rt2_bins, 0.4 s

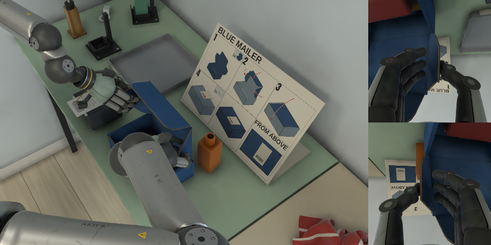R 544 -174 182, 69 12 -71, -17 99 0, 15, tips 0 -19 145, 23 13 146, 0 14 147, -23 14 147. L 567 63 179, 65 -28 -71, 40 92 1, 16, tips 0 20 145, 23 -14 147, 0 -14 147, -23 -14 147. Base. Camera 179 -617 1041, 40 47 -79, 75 -66 0

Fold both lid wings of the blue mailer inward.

0 123 134 128 129 126 152 191 128 119 128 128 137 128 128 137 128 128 137 128 120 121 128 127 126 106 189 128 137 127 128 119 128 128 119 128 128 119 128 128 128 128
